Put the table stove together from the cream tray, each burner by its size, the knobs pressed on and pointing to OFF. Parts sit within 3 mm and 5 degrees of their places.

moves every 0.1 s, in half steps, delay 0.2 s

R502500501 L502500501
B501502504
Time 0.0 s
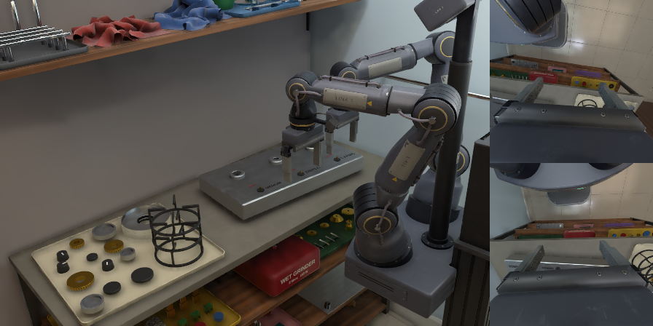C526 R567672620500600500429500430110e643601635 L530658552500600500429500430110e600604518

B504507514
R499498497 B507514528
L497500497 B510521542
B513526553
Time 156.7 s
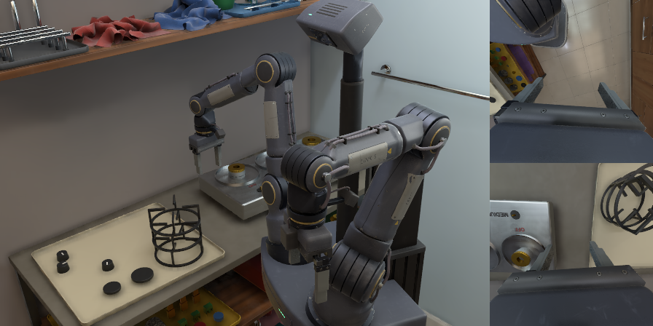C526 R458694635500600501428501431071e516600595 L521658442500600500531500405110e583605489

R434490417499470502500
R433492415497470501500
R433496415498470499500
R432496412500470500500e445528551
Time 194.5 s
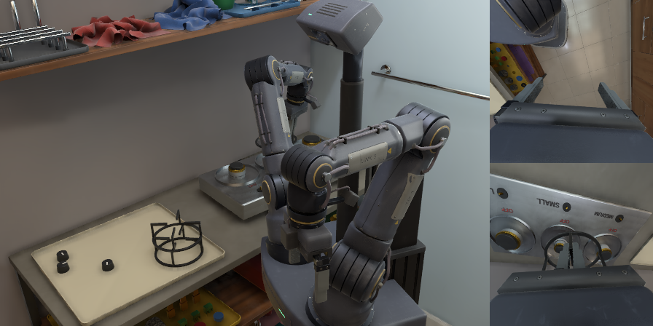C526 R534688689485598511437499422006e507608613 L521658442500600500531500405110e583604489

R570508578503518499500
R572510579501516498500
R570516578500516500500
R567524574502516501500
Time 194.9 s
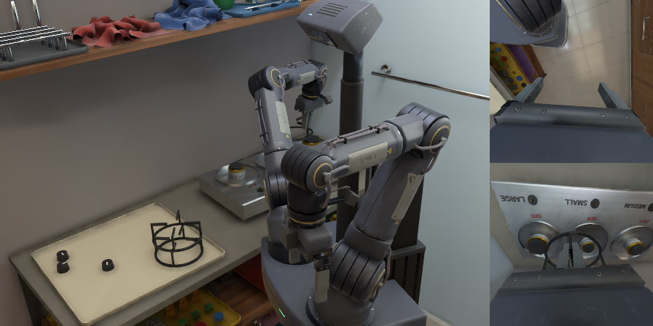C526 R549690707488598512427500432006e510622634 L521658442500600500531500405110e583605489

R561534568503514499500
R547544554503510499500
R533550537502506501500
R517546522502504501500
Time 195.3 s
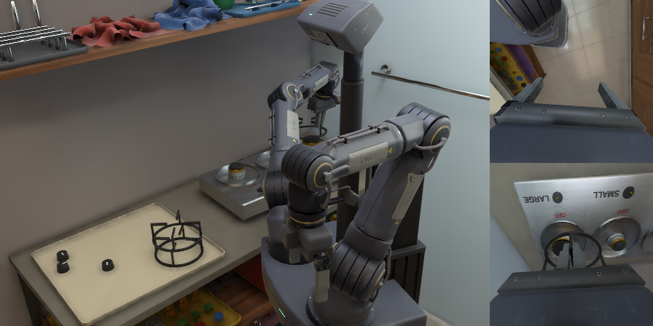C526 R564697723490599513420500440006e525640648 L521658442500600500531500405110e582604489

R508542512
R502530505
R500520500
R498508499
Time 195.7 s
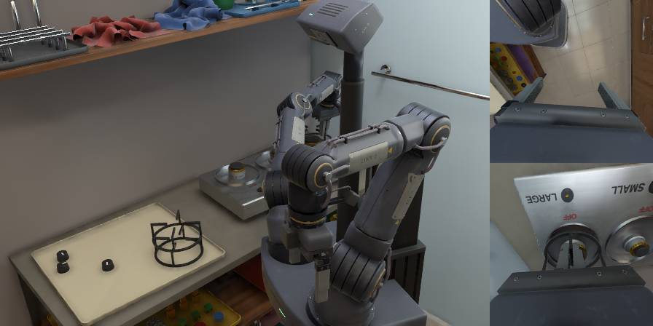C526 R568708727490599513418499442006e533651652 L521658442500600500531500405110e582604489

hold
R498496499504500501500
hold
R497494497
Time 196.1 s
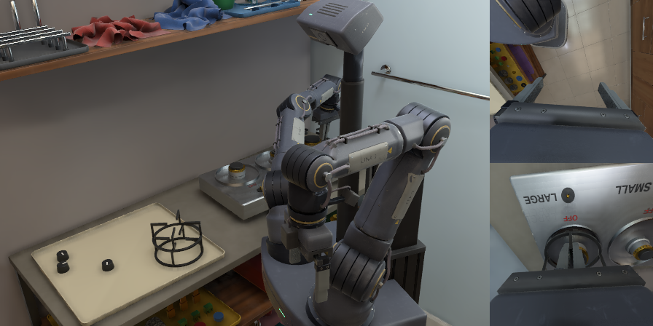C526 R568711728490599513418500442006e532652653 L521658442500600500531500405110e583605489

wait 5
R499494497
hold
hold
hold
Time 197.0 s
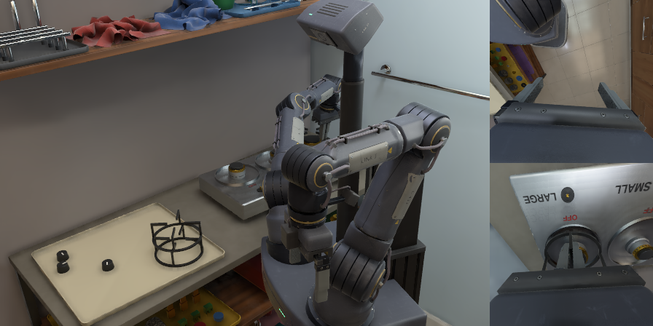C526 R568710727490598514418500442006e532651653 L521658442500600500531500405110e583605489

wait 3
R497498497
R497502497
R499506497
R499508497
R499508497
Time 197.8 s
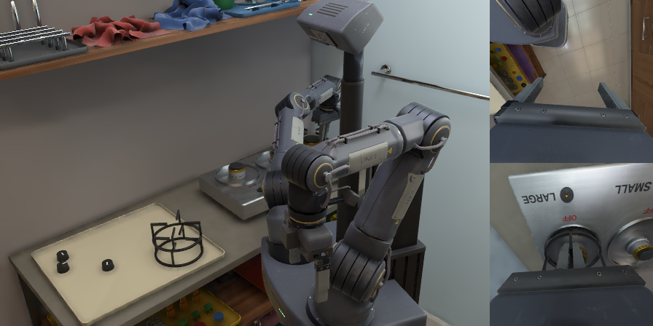C526 R567711727490598514418500442006e531651653 L521658442500600500531500405110e583605489

R498506499
R495504502
R495504502504500501500
R499504497505500504500
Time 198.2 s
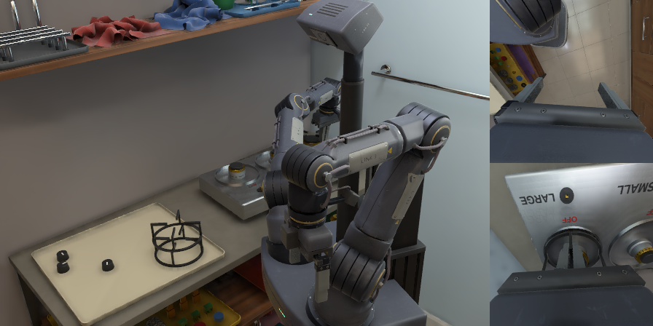C526 R567714727490598514418500442006e531651653 L521658442500600500531500405110e583605489

R502504494507500505500
R502504494507500505500
R500504496507500503500
R501506496506500502500
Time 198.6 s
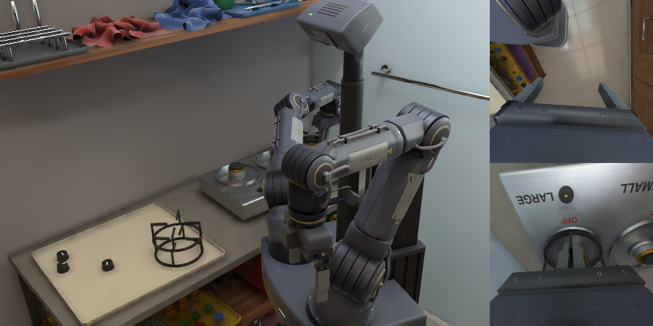C526 R567716727488598517418500442006e530651653 L521658442500600500531500405110e583605489

R499504497
hold
hold
R500496496
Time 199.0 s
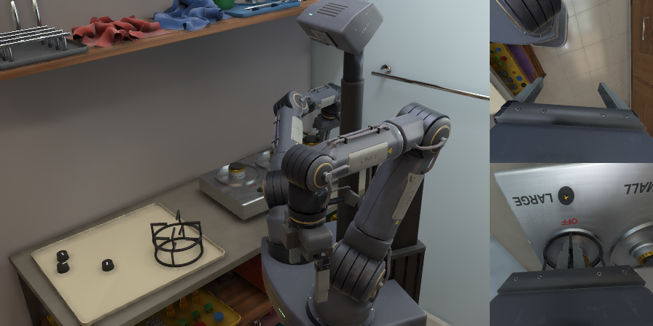C526 R567717727486597520418500442006e530650653 L521658442500600500531500405110e583605489

hold
hold
R499496497500500500516
hold
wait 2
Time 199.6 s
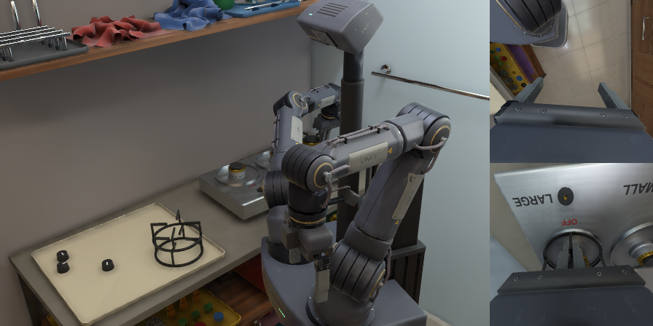C526 R567717727486597519418500442006e530650652 L521658442500600500531500405110e583605489

hold
hold
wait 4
R501480498
R500464496500500500506
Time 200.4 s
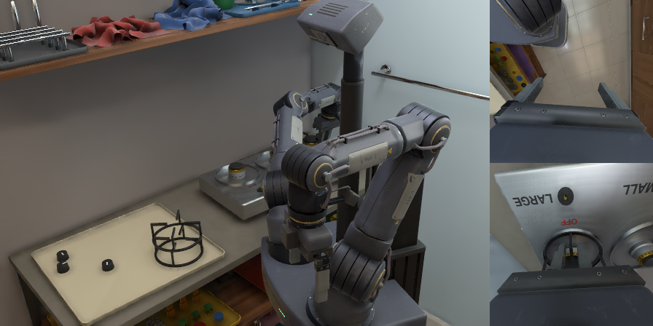C526 R567717727486597520418500442022e530650652 L521658442500600500531500405110e583605489

R495458491
R489464485
R472472467500496500500e459460484
R454478447500492500500e438442473
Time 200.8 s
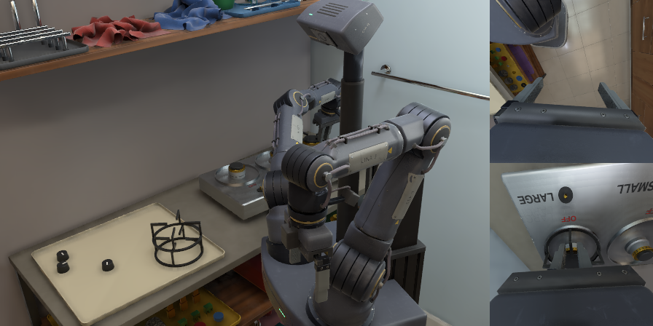C526 R567711726486597520418500442022e530647651 L521658442500600500531500405110e583605489

R438482430499490497500
R432486418499488497500
R429490415498486499500
R432492418496484499500
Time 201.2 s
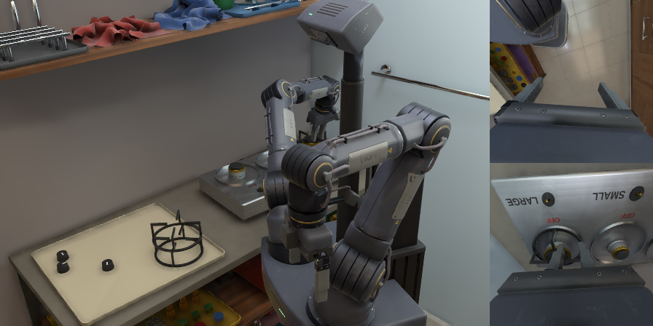C526 R558707716486597519421500438028e518635645 L521658442500600500531500405110e583604489

R428492417496484499500
R429492415498482499500
R430494416498482499500
R430494418496482499500
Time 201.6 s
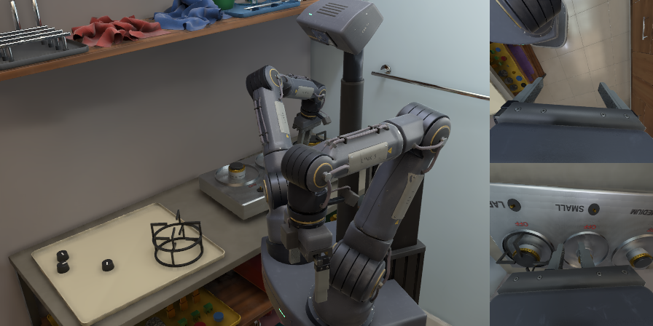C526 R542705698485597516429500430028e507619631 L521658442500600500531500405110e583604489

R430494418497480497500
R430496418497480497500
R430496418496480499500
R430498418498480499500
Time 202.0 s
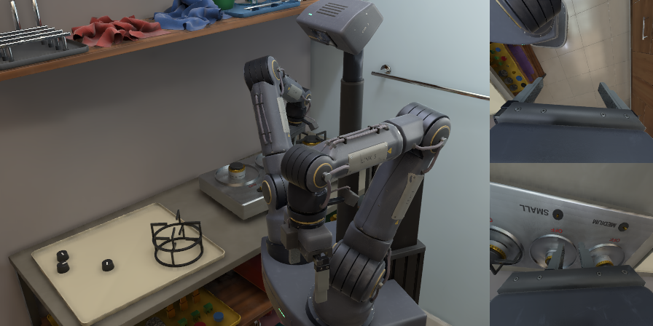C526 R527704680484598513440501420028e507607612 L521658442500600500531500405110e583604489

R430498418498480499500
R428498417497480497500
R430500418497480497500
R430502418498480499500
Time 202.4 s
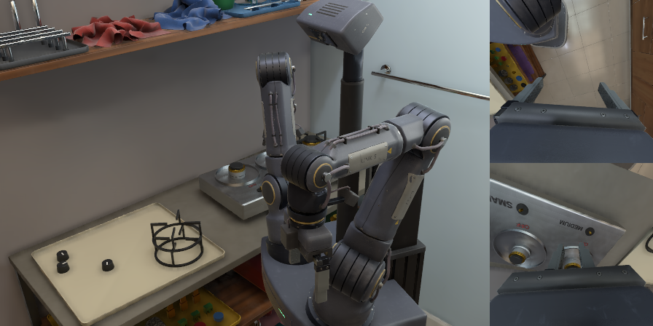C526 R511704662484598509452500412028e516600594 L521658442500600500531500405110e583604489

R430502418498480499500
R430504418499480497500
R429504420499480497500
R429504420498480499500e514500482
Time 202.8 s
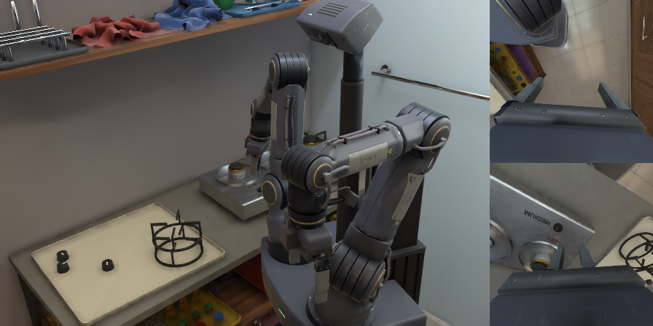C526 R496704644485599506466500406028e525598583 L521658442500600500531500405110e583604489

R430506418498482499500
R431506420498484499500
R430506418498484499500
R431508420498484499500
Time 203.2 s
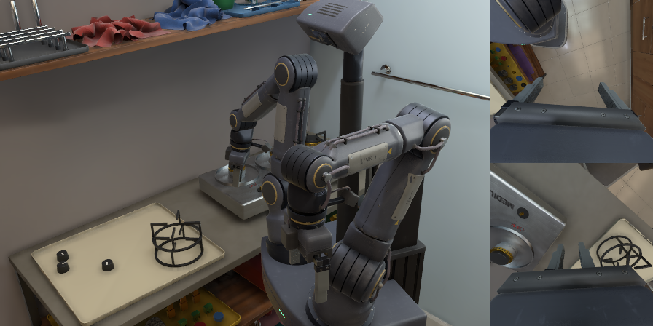C526 R481705627486599504480501402028e528598579 L521658442500600500531500405110e583605489

R430508422498486499500
R433508426498488499500
R439508432498490499500
R450508443498494499500
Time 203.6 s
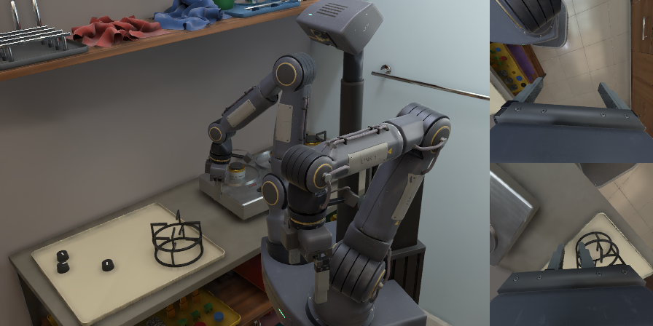C526 R466707609487599502492501400028e527598583 L521658442500600500531500405110e583604489

R459510453
R466512462
R478514474
R489514485499498502500
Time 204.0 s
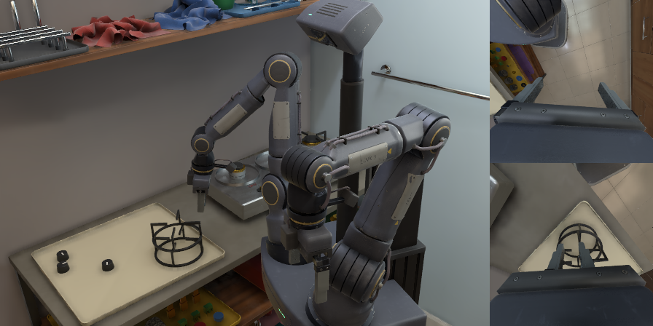C526 R454709596488599501497500400028e520599592 L521658442500600500531500405110e583604489

R496508494
hold
hold
hold
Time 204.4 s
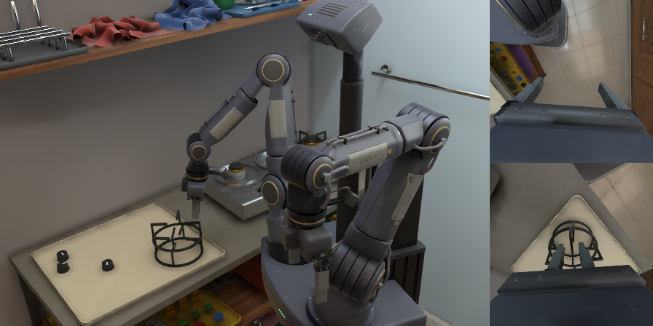C526 R451712592488599500498500400028e515601598 L521658442500600500531500405110e583604489

hold
hold
R503502503
hold
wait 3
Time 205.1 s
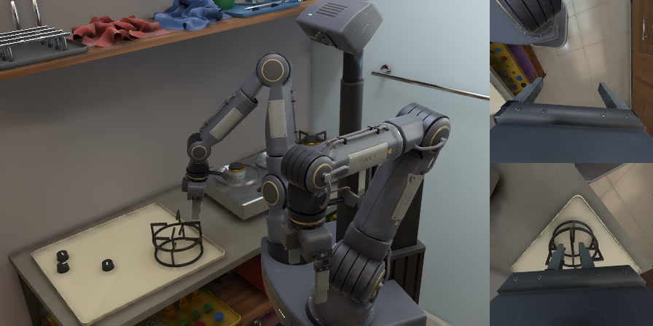C526 R451712593487599500498500400028e515601598 L521658442500600500531500405110e583604489

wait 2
R500510500500498500500
R500522500500496500500
R500528500
R500528500
R502530501
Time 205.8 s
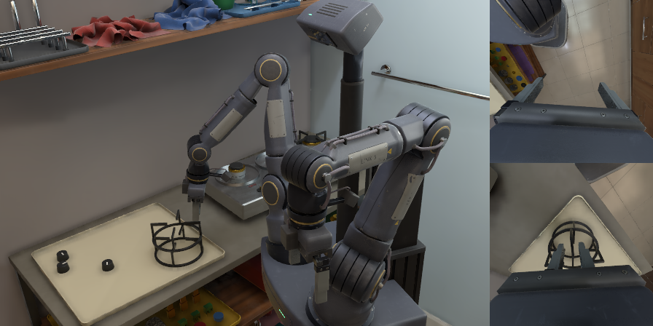C526 R451715593488599500499500400028e513601600 L521658442500600500531500405110e583604489

R501530498
R501520498
R502510501
R502502501
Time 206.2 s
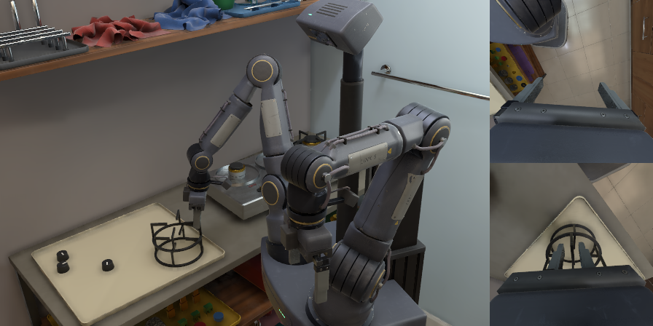C526 R451721593488599500500500400028e508604606 L521658442500600500531500405110e583604489

hold
hold
R500500500500500500472
hold
hold
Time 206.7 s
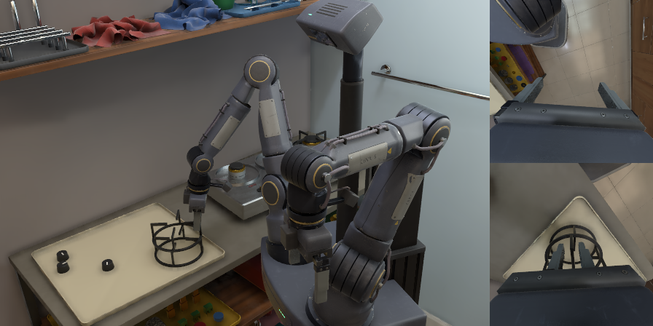C526 R451723593488599500500500400028e507605607 L521658442500600500531500405110e583604489

hold
hold
hold
hold
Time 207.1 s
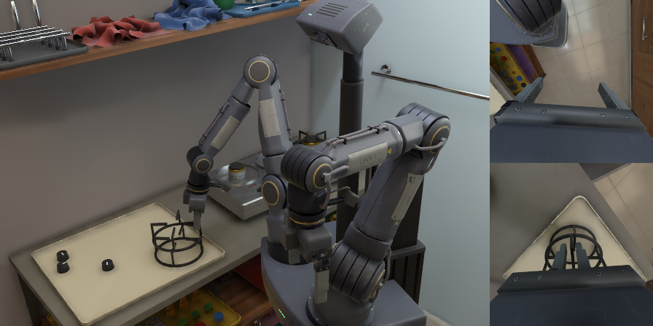C526 R451723593488599500500500400011e506605607 L521658442500600500531500405110e583604489

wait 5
R504486501
R508472507
R516468524500502500500
R530470542500506500500
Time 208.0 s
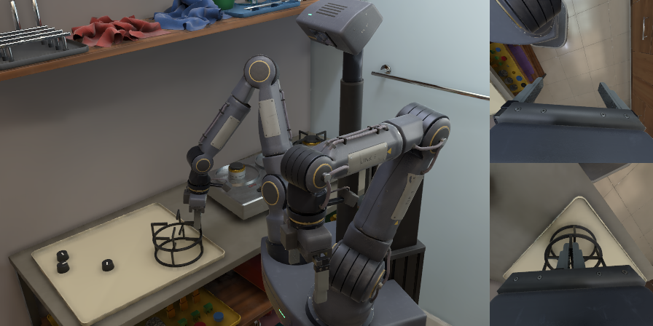C526 R451722593488599500500500400006e507604607 L520658442500600500531500405110e583605489

R546472562500512500500
R558470575502516501500e543480425
R559470578502516501500e533486434
R560466580502518501500e526492446
